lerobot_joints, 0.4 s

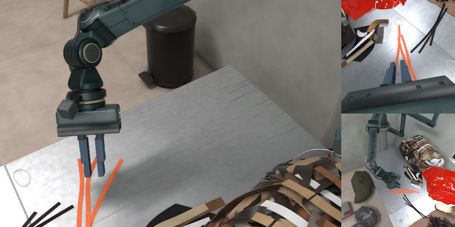R joints -36 79 45 -53 43 133, 393 509 55, -36 47 -81, 81 58 -3, 14. Camera 38 809 686, 36 -58 -73, -85 -53 0
{"j1.pos": -36.3, "j2.pos": 79.4, "j3.pos": 44.6, "j4.pos": -53.3, "j5.pos": 42.6, "j6.pos": 133.2, "grip.pos": 13}

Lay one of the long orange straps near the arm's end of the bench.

{"j1.pos": -36.3, "j2.pos": 80.2, "j3.pos": 44.1, "j4.pos": -53.0, "j5.pos": 42.3, "j6.pos": 132.9, "grip.pos": 13}
